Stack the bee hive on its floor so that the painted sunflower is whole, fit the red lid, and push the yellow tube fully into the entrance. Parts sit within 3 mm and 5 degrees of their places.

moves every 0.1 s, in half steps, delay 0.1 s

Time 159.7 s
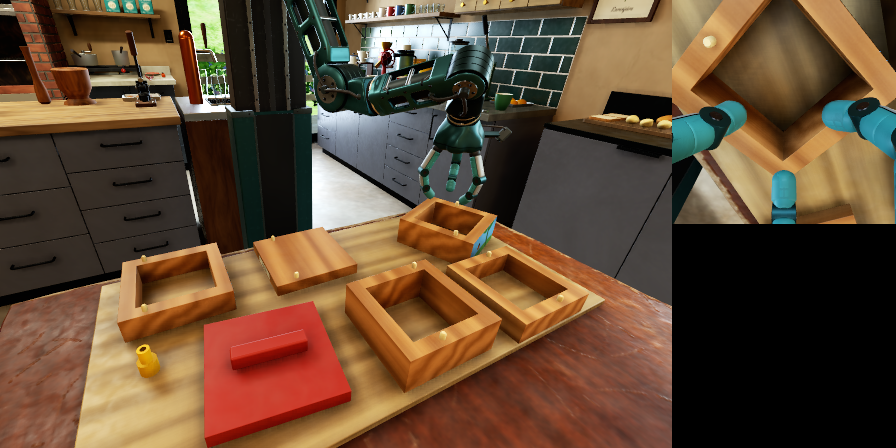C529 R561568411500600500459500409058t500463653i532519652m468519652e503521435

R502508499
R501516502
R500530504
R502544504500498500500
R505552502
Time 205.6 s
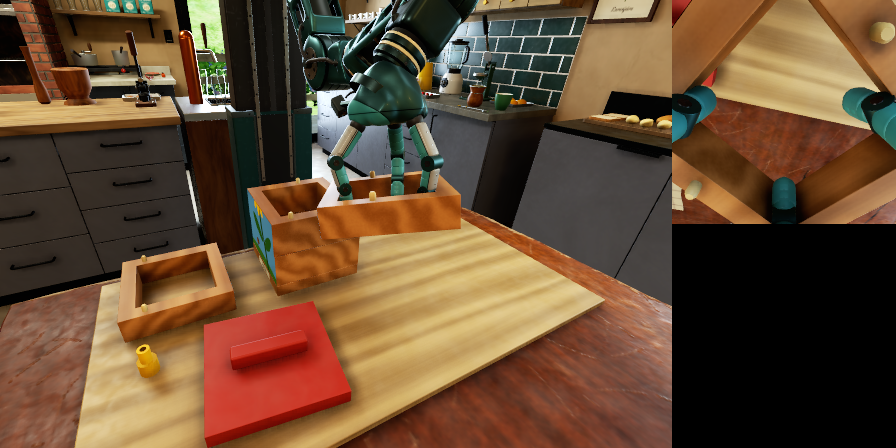C529 R517544352509598481597496522090t500442652i546526656m458524656e497510420

R427514596513470514500i549528479
R433514600516472511500
R436514598518472507500
R443514578515468504500
R450514555511466504500
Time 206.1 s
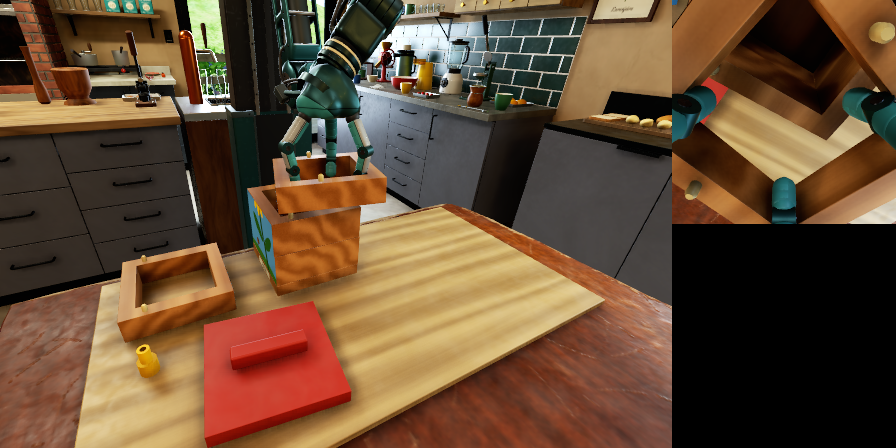C529 R497548379501600494587502549090t500442652i546526656m458524656e483521441

R466516532507472501500
R482516513503482501500
R493510503501492502500
hold
R502498499
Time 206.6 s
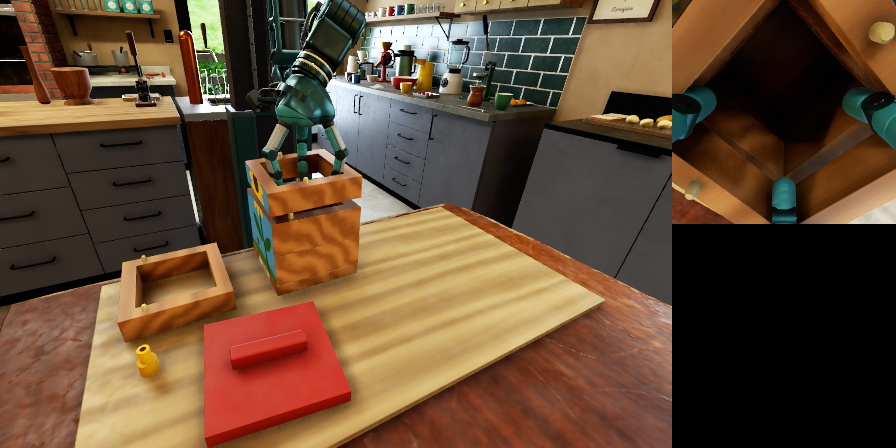C529 R488552387500600500575500567090t500442652i546526656m458524656e476523452

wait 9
Ri550529479
hold
hold
Ri549528478
Ri548528478
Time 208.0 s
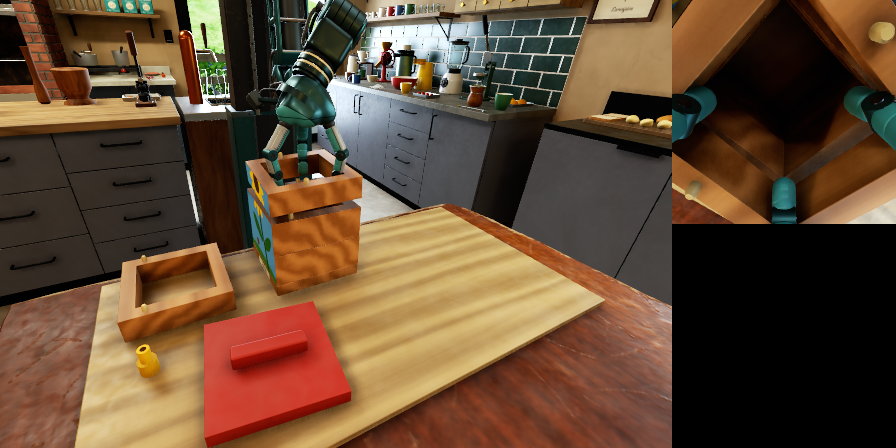C529 R488552387500600500575500566090t500442652i546526656m458524656e476523452

hold
hold
Ri547527479
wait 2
R499498498498498501500
R499498498497496503500
R499498498495496504500
R501500497495496504500
R501504497
R500508500
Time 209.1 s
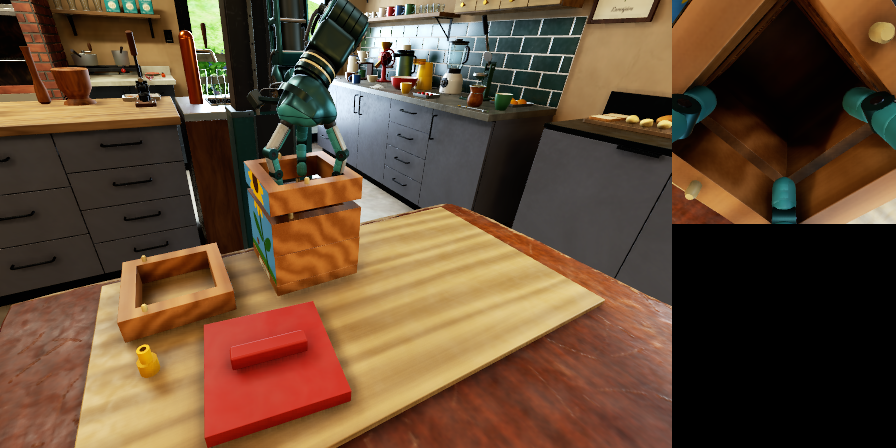C529 R488552386497600497573504568090t500442652i546526656m458524656e476523453

R498508501
R498508501t500469492i541523483m453527482
R500508500t500464491i544525481m449529480
R500508500t500469493i540523484m453527483
R500506500
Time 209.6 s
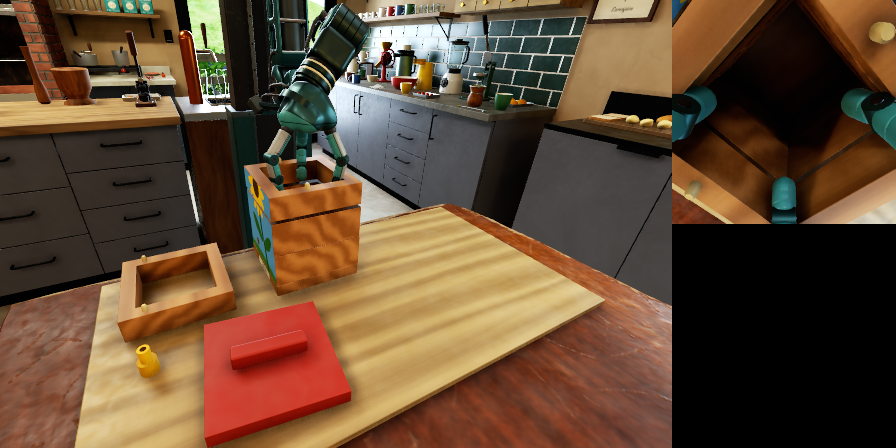C529 R488554386497600497573504569088t500442652i544526655m459524656e475523454

R500504500t500474495i536521487m457525486
R500502500m458524486
R500502500t500486499i517510496m479512495
R500504500t500499500i506503498m491505497
R500504500t500505500i501500499m497502498
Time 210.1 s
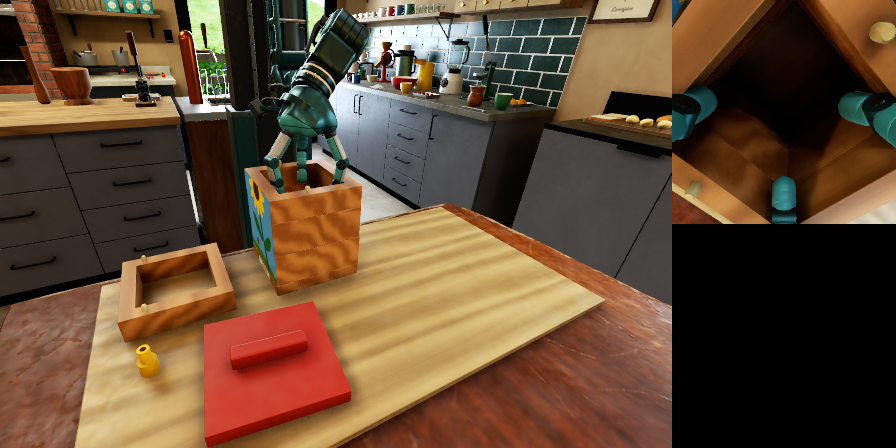C529 R488556386497600496573505569085t500442652i542524653m460523655e475523455

R500506500t500511500i496498500m501499499
Rt500512500i496498500m504497499
R502506499t500512500i496498500
R502504499t500511500i496498500m504498500
Rt500505500i496498500
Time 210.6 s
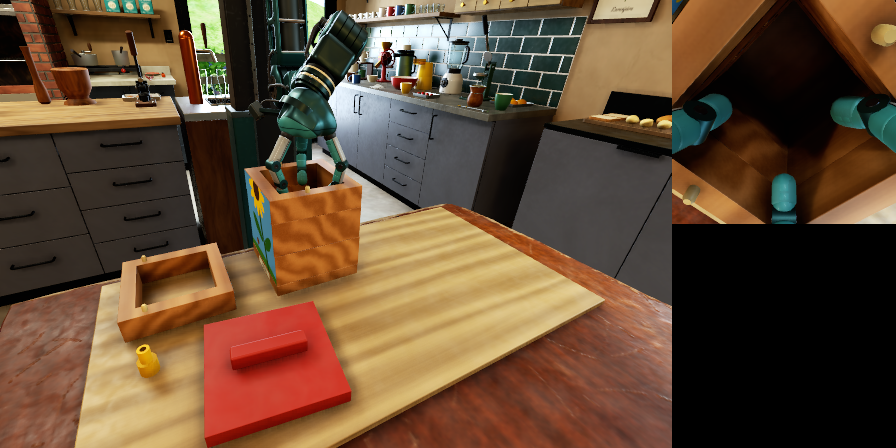C529 R488556386497600497573504569069t500454652i537521652m465520652e475523455

Rt500505500i496498500
Rt500511497i485492496m515491495
R500498500t500502500i498499500m501500500
R500490500
R500476500
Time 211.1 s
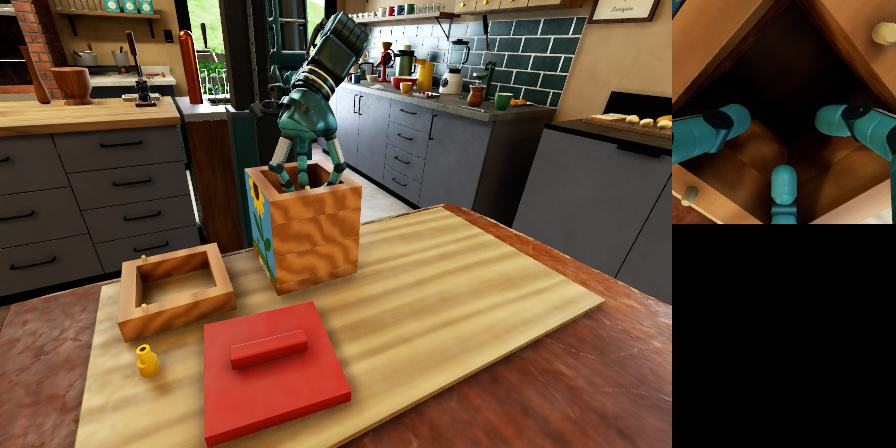C529 R488557386497600497573505569046t500467651i527515650m475515650e475523455

R496456500499502498500
R487440499499506498500
R459436487499522498500
R430442474499538498500
R409464462502548499500
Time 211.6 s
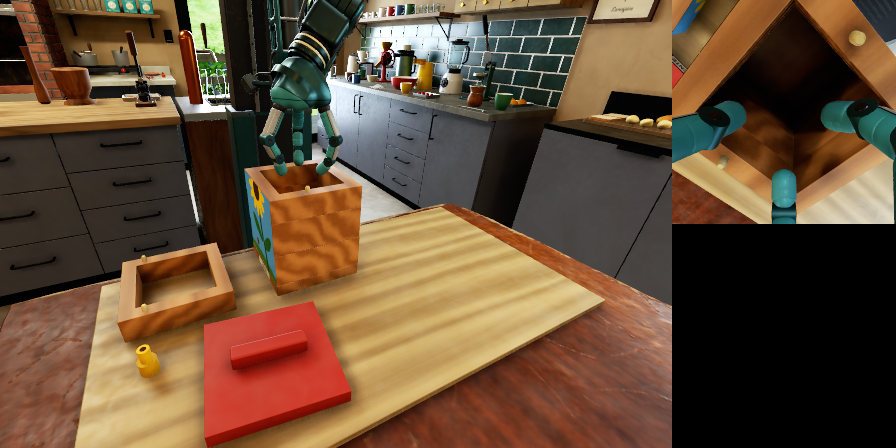C529 R484544385498600496578504563057t500463652i532518652m468518652e477523449

R401490454502554499500
R401518454502554499500
R403540458500552500500
R410558461502548499500
R421572465504542498500
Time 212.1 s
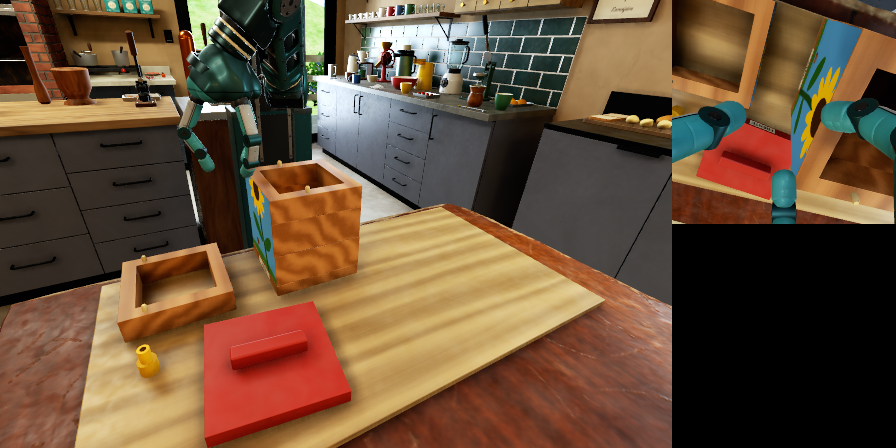C529 R458544374499600498598502519057t500463652i532518652m468518652e474520435

R429584468502538499500
R435588472500536500500
R440588472500534500500
R445584474499530503500
R459574481499522503500
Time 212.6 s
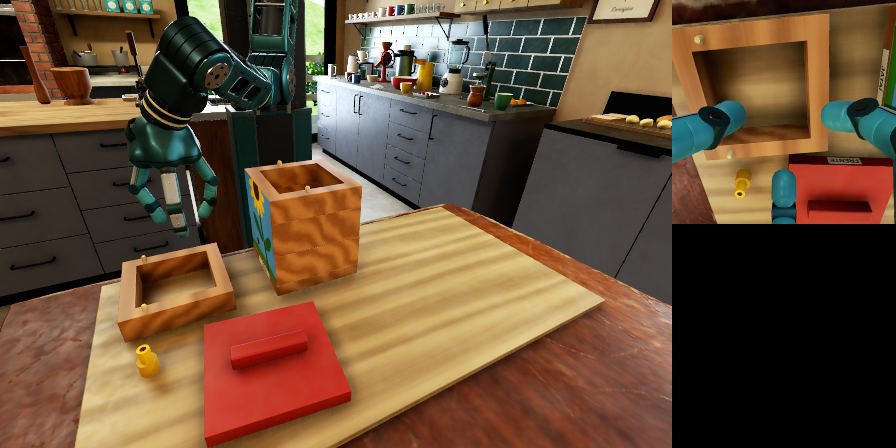C529 R439565365501600501599499483057t500463652i532518652m468518652e467517426

R473560488498514501500
R484542494498508501500
R492524497498506501500
R498512501
hold
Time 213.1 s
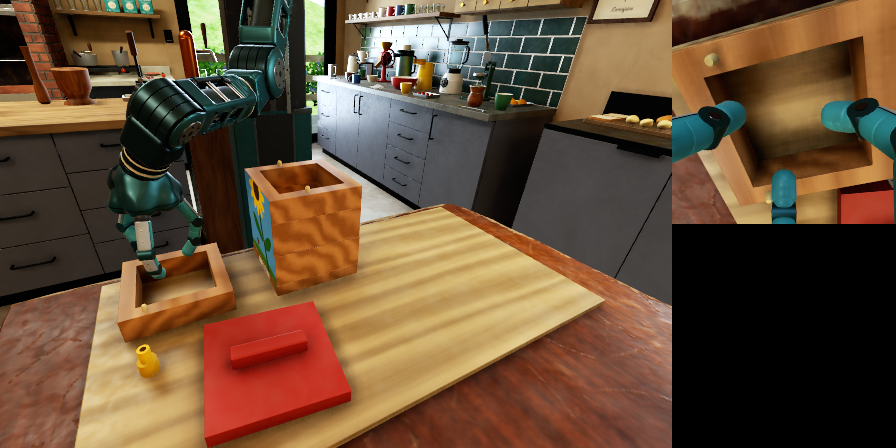C529 R431579362500600500595500470057t500463652i532518652m468518652e463513420

hold
hold
R500506500
R500516500
R501530497
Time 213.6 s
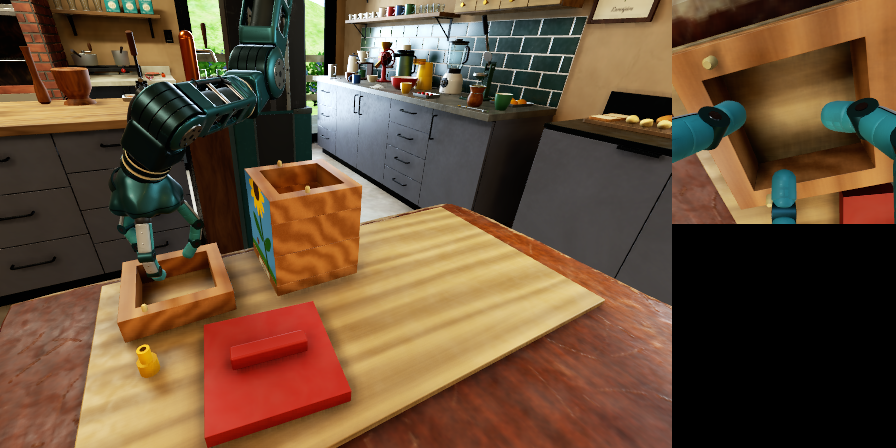C529 R431580362500600500595500469057t500463652i532518652m468518652e463514420

R501540497500498500500t500497500i503502500m497502500
R502544499t500491500i508505500m492505500
R500542500t500486500i512507500m488507500
R500532500t500483500i515509500m485509500
R500520500t500483500i516509500m484509500
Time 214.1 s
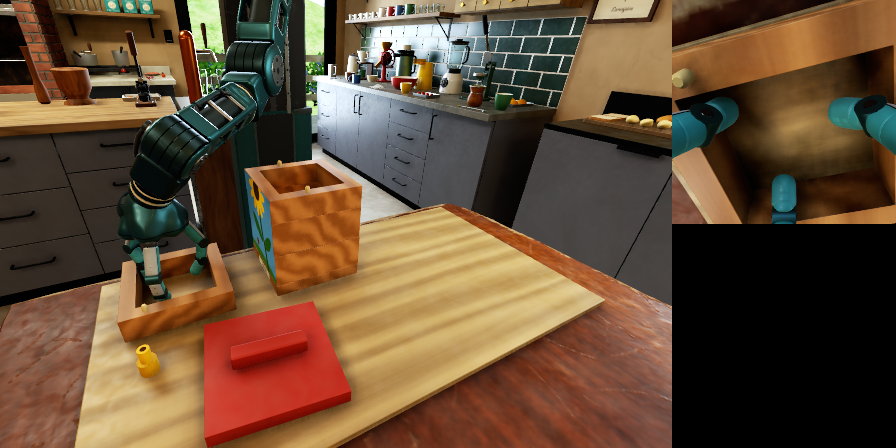C529 R431591362500600500595500470073t500455652i538522652m462522652e463512417

R500512500500500500500t500479500i521512500m479512500
Rt500475500i524514499m476514499
Rt500472498i527516497m474515497
R500514500t500469496i529517494m472516494
Rt500466495i531518493m470518493
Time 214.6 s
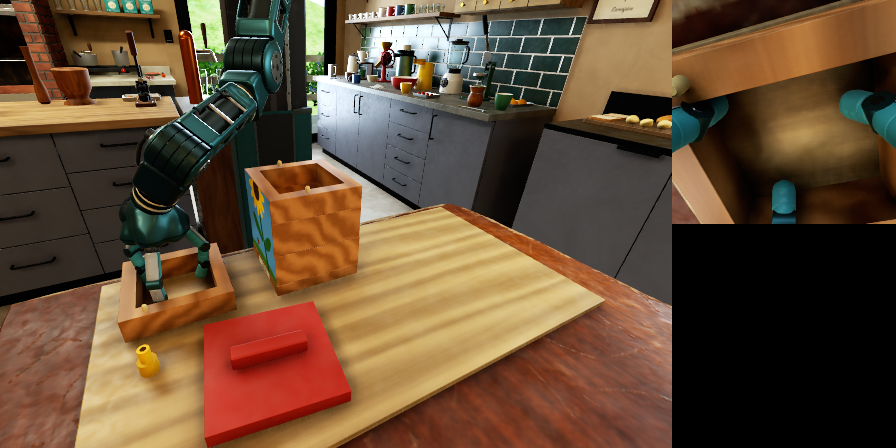C529 R431592362499600500595501470085t500450654i544525655m456525655e463511416

Rt500462493i534520491m467519491
Rt500460491i536521489m464521489
Rt500458490i539522488m462522488
Rt500455489i541524486m460523486
Rt500454488i544525484m457525484
Ri546526482m455526482
Ri547527480m454527481
Ri548527480
hold
Ri548528480m453527480
hold
Ri549528480
Rm452527480
hold
Ri549528479m452528480
hold
Ri550529479
Rm451528479
hold
Ri549528478
hold
Ri548528478
hold
Rm451528479
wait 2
R501506497502502499500i548528479
R501494493504504500500
R501464487509510500500
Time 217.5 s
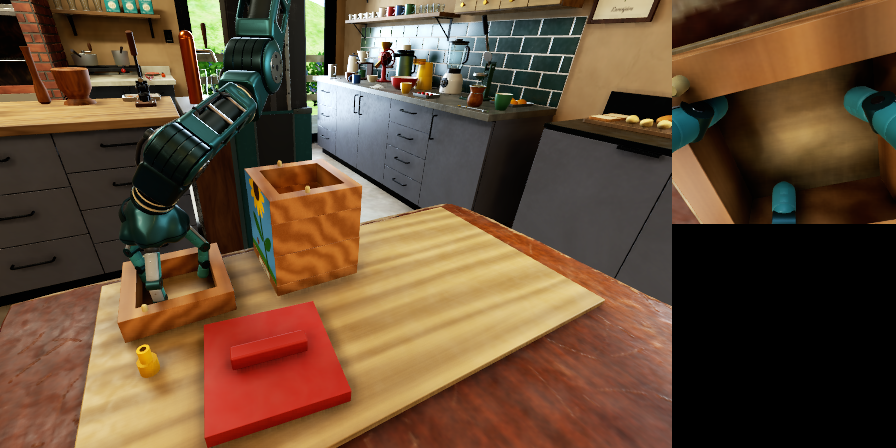C529 R431592362499600500595501470089t500450654i546527656m454527656e463511416

R501432478511518500500i548527479
R508408468509530500500
R515396460504544500500
R522408451495556498500i547527479
R528430446485566496500
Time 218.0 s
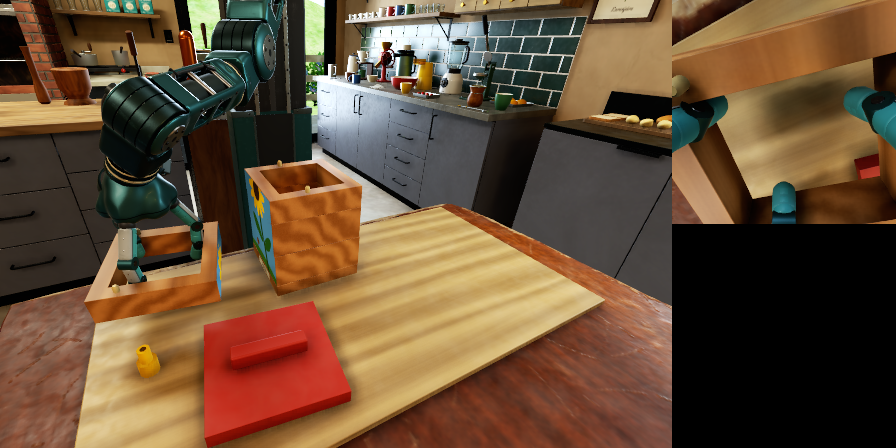C529 R433574355500600507585504448089t500450654i546527656m454527656e461503405

R533462446479568496500
R535488452474568496500
R537502460472570497500
R536508469472570497500
R538510477476568495500
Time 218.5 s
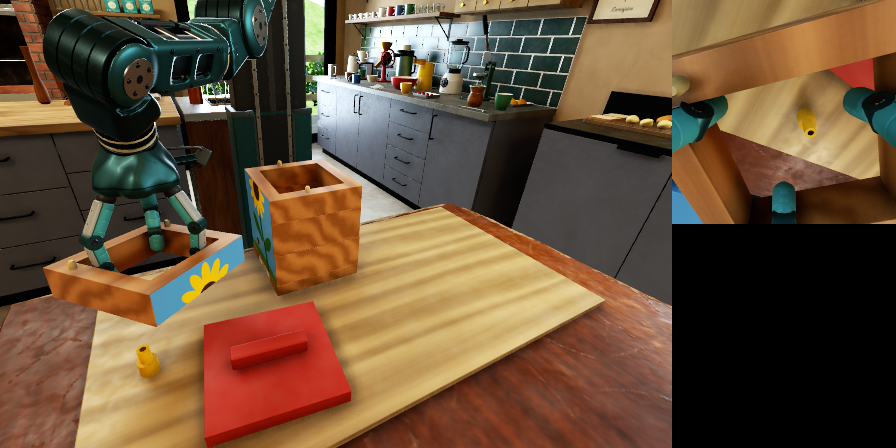C529 R442565341501599486537487408088t500450654i546527656m454527656e461495397

R538510483480570494500
R537504486482572493500
R538496492485572491500
R538484496488572488500
R537476499490570487500
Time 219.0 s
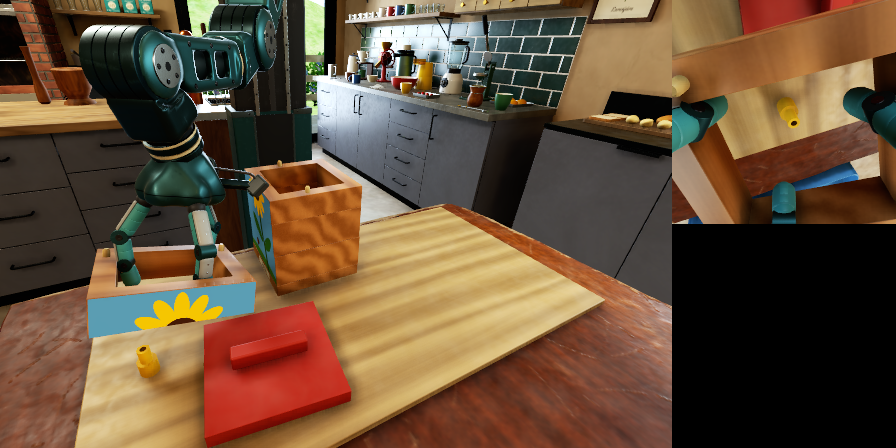C529 R452567335490595470471469409088t500450654i546527656m454527656e464501402

R538464501492570486500
R538452501493570484500
R537438505494568481500
R536424508495566478500
R539416518496562476500
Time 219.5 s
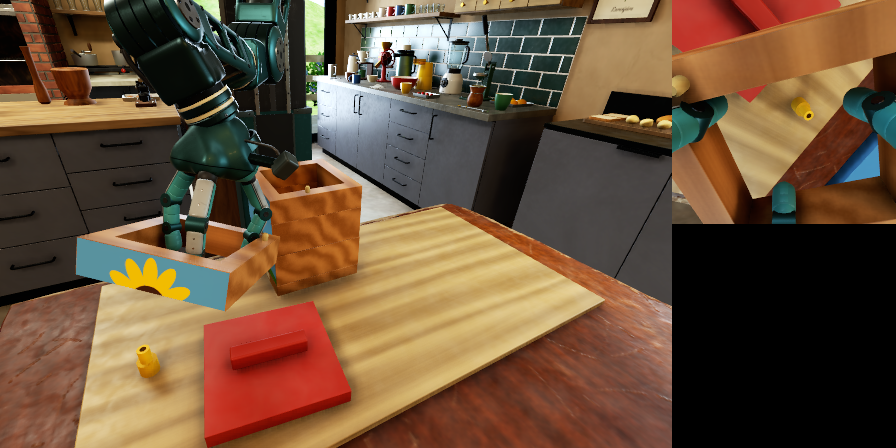C529 R463555335484595472418472451088t500450654i546527656m454527656e466506408

R541412528496558476500
R545428552500554476500i548528479
R552450578507550475500
R552476597514542478500
R548498608519536483500
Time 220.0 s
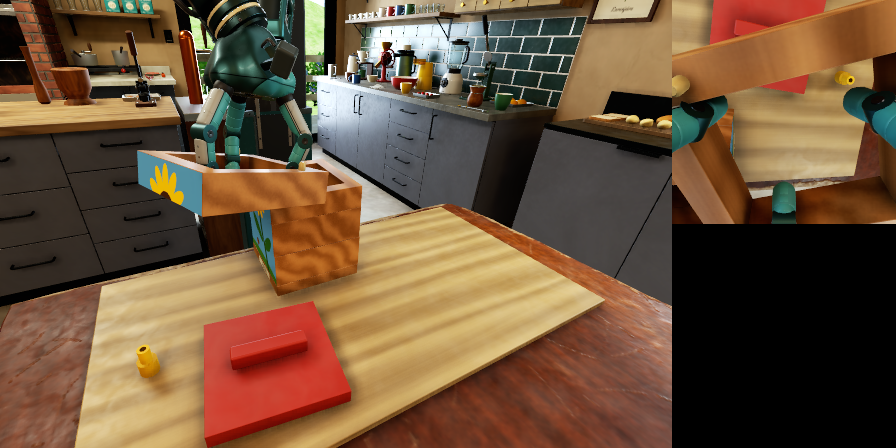C529 R475536347493597478400493502088t500449654i546527656m454527656e468512416

R541514613518528487500
R537522613520522491500
R527524602518518496500
R520524585513512501500
R513522560509508500500
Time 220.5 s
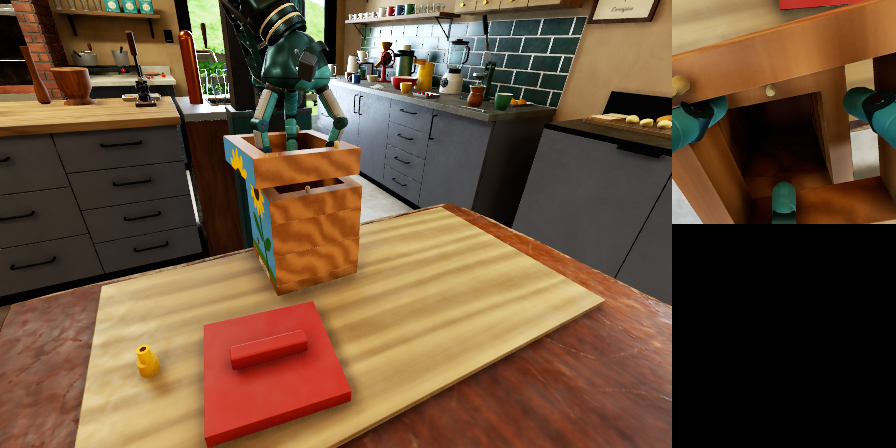C529 R487539377500600496404502527088t500449654i546527656m454527656e472521437

R509518535506504499500
R505510515504502500500
hold
hold
hold
